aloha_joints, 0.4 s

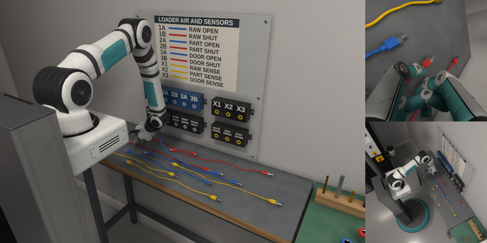R joints -8 70 99 -87 -45 88, 538 251 925, 7 73 -68, 97 12 23, 21, tips 0 -14 145, -13 4 120, 15 22 108, -8 11 146, 20 7 92. Torso joints 933. Base. Camera -322 -642 1646, 73 51 -46, 56 -83 -4
[-0.145, 1.215, 1.725, -1.521, -0.792, 1.528, 0.13, 0.000, -0.014, 0.145, -0.013, 0.004, 0.120, 0.015, 0.022, 0.108, -0.008, 0.011, 0.146, 0.020, 0.007, 0.092, 0.933, 0.000, 0.000, 0.000]

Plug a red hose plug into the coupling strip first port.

[-0.150, 1.224, 1.709, -1.534, -0.790, 1.543, 0.13, 0.000, -0.014, 0.145, -0.014, 0.004, 0.118, 0.016, 0.022, 0.108, -0.008, 0.012, 0.146, 0.020, 0.007, 0.093, 0.932, 0.000, 0.000, 0.000]
